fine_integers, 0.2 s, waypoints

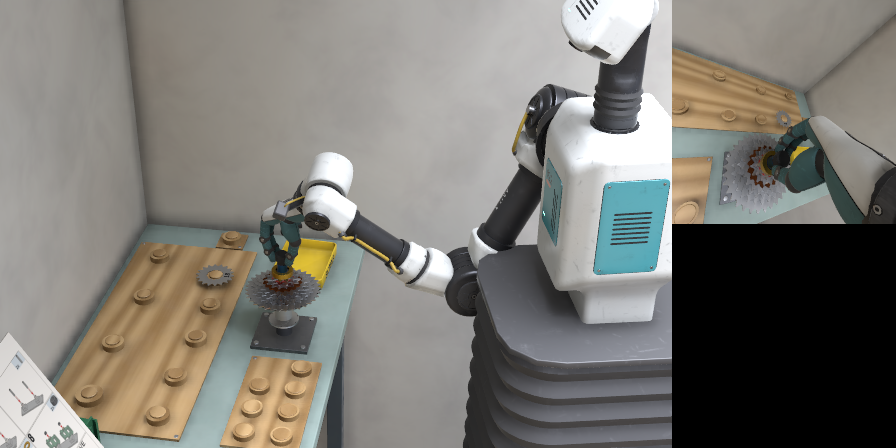R 475 -297 174, -1 0 -100, 70 -71 0, 16, tips 15 31 124, 24 62 125, 7 62 125, -10 42 56, -22 42 51. Base. Camera 495 1291 1208, -6 -85 -52, -100 7 0
47489,-29659,17435,-29070,-11883,79,1581,1537,3092,12416,2438,6182,12504,690,6165,12459,-1043,4223,5570,-2215,4218,5092,0,0,0

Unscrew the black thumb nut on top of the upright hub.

47517,-29750,17468,-27130,-15811,80,119,1861,6316,10997,2106,4477,11851,574,4693,11778,-1019,4213,5593,-2161,4178,5114,20,-31,0
